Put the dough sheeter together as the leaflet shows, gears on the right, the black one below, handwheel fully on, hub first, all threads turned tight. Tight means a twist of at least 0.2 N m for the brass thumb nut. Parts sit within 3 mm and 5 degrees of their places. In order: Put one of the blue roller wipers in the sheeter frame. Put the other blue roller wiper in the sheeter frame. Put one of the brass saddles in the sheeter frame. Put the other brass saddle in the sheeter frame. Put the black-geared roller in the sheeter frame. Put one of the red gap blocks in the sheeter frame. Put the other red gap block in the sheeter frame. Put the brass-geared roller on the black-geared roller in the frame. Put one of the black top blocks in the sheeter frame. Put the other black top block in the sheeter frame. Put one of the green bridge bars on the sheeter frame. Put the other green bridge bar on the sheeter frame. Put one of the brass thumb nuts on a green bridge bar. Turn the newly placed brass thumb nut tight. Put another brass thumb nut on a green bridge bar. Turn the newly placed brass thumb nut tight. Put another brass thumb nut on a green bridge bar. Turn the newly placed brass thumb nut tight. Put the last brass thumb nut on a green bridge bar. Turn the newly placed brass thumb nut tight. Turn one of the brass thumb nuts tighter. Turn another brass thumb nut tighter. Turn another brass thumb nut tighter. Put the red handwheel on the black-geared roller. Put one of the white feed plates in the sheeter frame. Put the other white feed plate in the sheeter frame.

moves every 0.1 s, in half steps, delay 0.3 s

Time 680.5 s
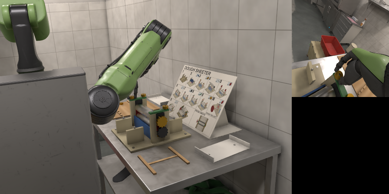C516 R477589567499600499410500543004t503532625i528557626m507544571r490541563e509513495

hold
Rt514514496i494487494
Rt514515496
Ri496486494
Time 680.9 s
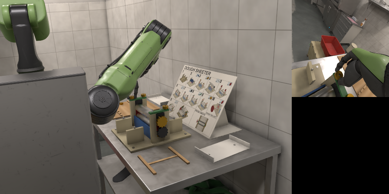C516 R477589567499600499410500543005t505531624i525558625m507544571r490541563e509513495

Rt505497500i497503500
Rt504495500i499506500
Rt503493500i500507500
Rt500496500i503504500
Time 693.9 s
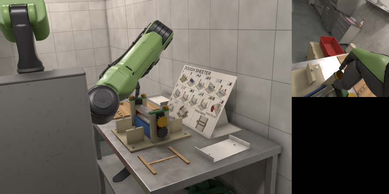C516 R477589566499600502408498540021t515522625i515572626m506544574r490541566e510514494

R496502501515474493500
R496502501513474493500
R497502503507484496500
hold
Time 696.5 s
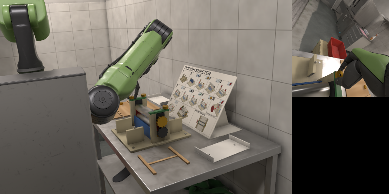C516 R477589566503599513402500520009t513529624i516562625m507544564r490542557e509513494

R496500509490518502500
R498500509491518504500
R498500509491518504500
R498500511493518504500t512536484i505469485
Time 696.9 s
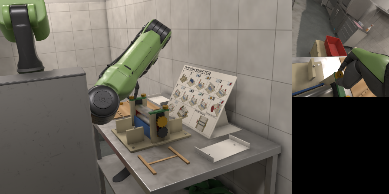C516 R477589566502600504406500534009t511529624i516561625m507545563r490543556e509513495

R498500511493518504500
R498500511491518504500t515536484i505470485
R498500511491518504500
R498500511493518506500
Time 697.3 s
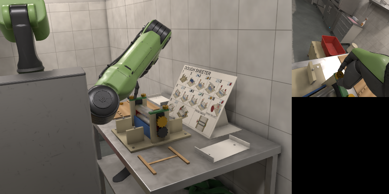C516 R477589566499600498410500544009t509529624i517561625m507545563r490543556e509513495

R500500510493518506500t517537483
R500500510491520506500
R501500512491520506500t520536483
R500500510493520508500
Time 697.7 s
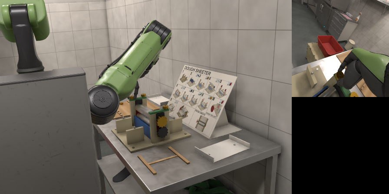C516 R477589566495599491416500554009t507529623i517561625m507545563r490543556e509514495

R500500510493518508500
Rt522537483
R495500503498504500500i506471486
hold
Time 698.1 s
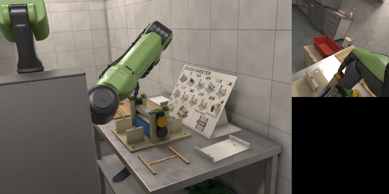C516 R477589567489598486424500565009t506530623i517561625m507545563r490543556e511515494

hold
R494500501500500500500
hold
hold
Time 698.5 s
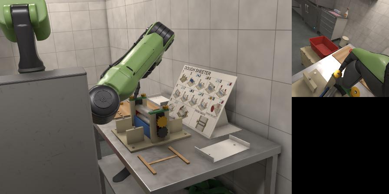C516 R478589568486598486427500568008t512530623i516561625m507545563r490543556e511515494

hold
Rt514530487i505475489
Rt506513496i501489496
R489500498498502500500t500499500i500501500
R487500499t500498500i500502500
R490500500t502498500i500503500
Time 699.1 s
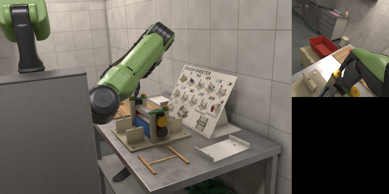C516 R478589568486598486427499568008t513531624i515561625m507545563r490543556e511515494

Rt503498500i500503500
Rt503495500i500507500m500499504r500499504
Rt503495500m500498507r500498506
Rt503497500m500498507r500497507
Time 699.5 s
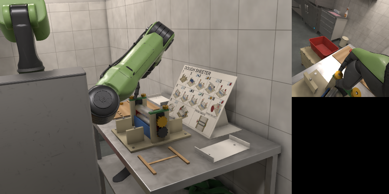C516 R477589567486598486427500569014t512525624i515564625m507545563r490543556e511515494

Rt501500500m499500506r500499505
Ri500501501m499500505r500500504
hold
Rr500500502
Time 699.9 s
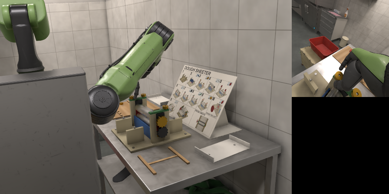C516 R477589567486598486427500569021t515521624i515570625m507543569r490540561e511515494

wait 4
R499500504
R499494504e498492500
R499478504e498476500
R497464503e498462500
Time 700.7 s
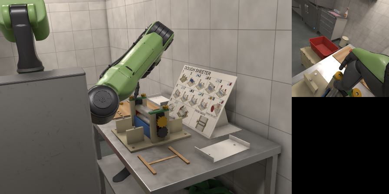C516 R477589567486598486427500569021t515522624i515572626m506543574r490540566e511515494

R497454503e498456500
R498452502e498454498
R499456504e500456500
R499468504e500460502
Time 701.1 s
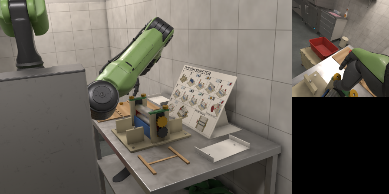C516 R477582567486598486427500569021t515522624i515572626m506543574r490540566e511507494

hold
hold
R499502504
hold
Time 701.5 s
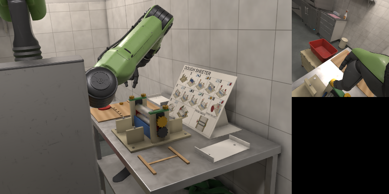C516 R477574567486598486427500569021t515522624i515572626m506543574r490540566e511500494

hold
hold
R497502505 B500500508
B500500521
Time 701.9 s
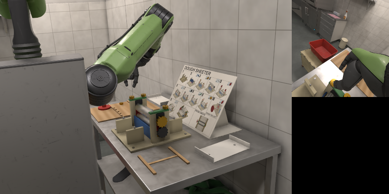C516 R477574567486598486427500569021t515522624i515572626m506543574r490540566e511500494

R495502505 B500500531
B500500528
B501500514
R501502504 B506500503
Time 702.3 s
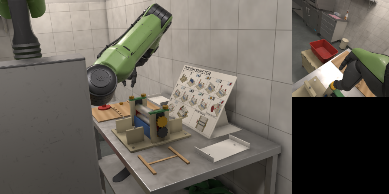C516 R471574569486598485425499566021t515522624i515572626m506543574r490540566e507500498

B515500499
R499504506 B526500500
B536500502
R492504510498500498500 B545500503
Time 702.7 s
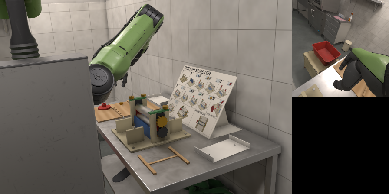C516 R463573571487598485422500563021t515522624i515572626m506543574r490540566e503500501

B552500504
B558500505
B562500505
R500502500 B565500505
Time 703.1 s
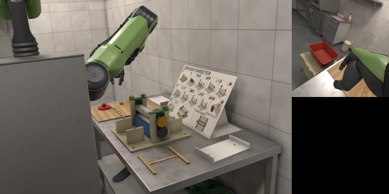C516 R457574586487598484422500562021t515522624i515572626m506543574r490540566e497500515

B567500505
B567500505
B565500505
B561501505
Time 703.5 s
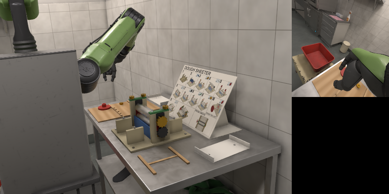C516 R443574611488598484421500561021t515522624i515572626m506543574r490540566e485500540

B556501505
B550500502
B542500501
B533500502
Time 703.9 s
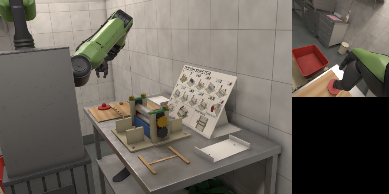C516 R427574641488598483420500560021t515522624i515572626m506543574r490540566e468500573

B524500502
B514500501
hold
hold
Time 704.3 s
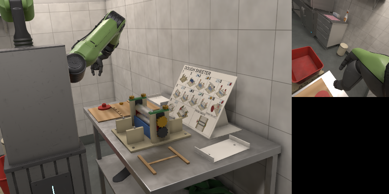C516 R419574655488598483420501559021t515522624i515572626m506543574r490540566e462500585

hold
hold
hold
hold
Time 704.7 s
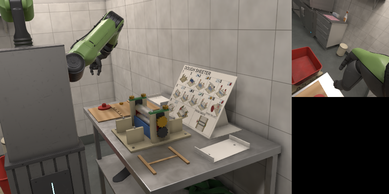C516 R417574658488598483419500559021t515522624i515572626m506543574r490540566e460500589

hold
hold
hold
hold
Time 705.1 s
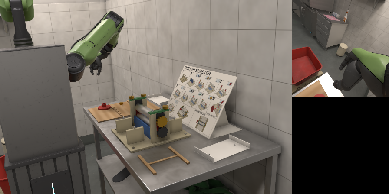C516 R417574658488598483419500559021t515522624i515572626m506543574r490540566e460500589

R516516501504498499500t500497501i500503500
R534536505506496499500
R551552510510494498500
R561562509511492496500t500499500
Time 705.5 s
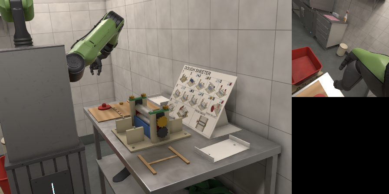C516 R418574658488598484419500559021t515522624i515572626m506543574r490540566e461501589

R567564506511492494500
R568564502509494494500
R569562498511494494500
R569560496510494492500
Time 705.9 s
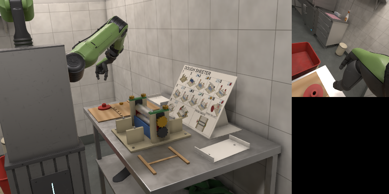C516 R430587661491599490416498555025t515519625i516575626m506543574r490540566e467510590

R560552493509494492500
R549544492507496492500
R537532492505498493500
R527520492503498495500
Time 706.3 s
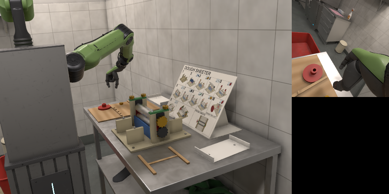C516 R445600661496600497414498551026t515519625i516575626m506543574r490540566e472518590

R513510493
R503502495
hold
hold
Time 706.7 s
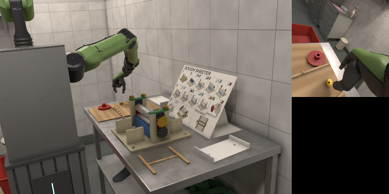C516 R453607660500600500413500549026t515519625i516575626m506543574r490540566e474522589

hold
hold
R499508496e500510500
R499524496e500526500
R500540498e500538500
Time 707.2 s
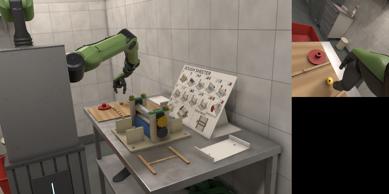C516 R453607660500600500413500549026t515519625i516575626m506543574r490540566e474522589

R500548498e500544500
R500552498e500546500
R500548498e500544500
R500542498e500544500
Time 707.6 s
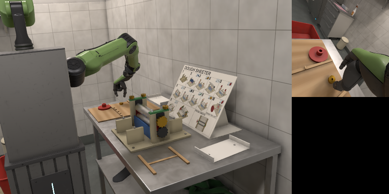C516 R453616660500600500413500549026t515519625i516575626m506543574r490540566e474530589

R500530498e498540500
R500512498
hold
hold
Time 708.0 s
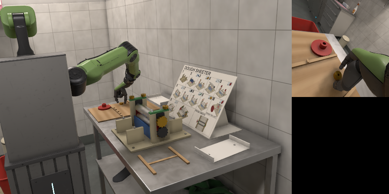C516 R453625660500600500413500549026t515519625i516575626m506543574r490540566e474540589

hold
hold
Rt500505500i499496500
Rt500512500i500488500
Rt500506499i500494499
